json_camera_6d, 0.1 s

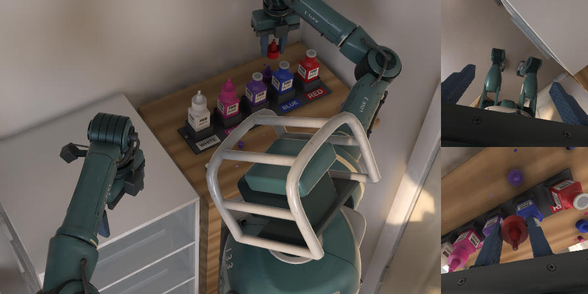R 132 -247 1750, -2 64 77, 96 -21 20, 35. L -184 111 1286, -3 64 77, 45 -68 59, 110. Base. Camera 1336, 3 -64 -77
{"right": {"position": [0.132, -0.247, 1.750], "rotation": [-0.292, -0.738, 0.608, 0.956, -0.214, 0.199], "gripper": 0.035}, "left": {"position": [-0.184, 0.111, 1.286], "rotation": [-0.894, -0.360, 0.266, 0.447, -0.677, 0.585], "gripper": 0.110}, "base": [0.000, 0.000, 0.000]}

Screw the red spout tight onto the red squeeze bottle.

{"right": {"position": [0.140, -0.248, 1.752], "rotation": [-0.293, -0.738, 0.608, 0.956, -0.215, 0.200], "gripper": 0.025}, "left": {"position": [-0.184, 0.111, 1.286], "rotation": [-0.894, -0.360, 0.266, 0.447, -0.677, 0.585], "gripper": 0.110}, "base": [0.000, 0.000, 0.000]}
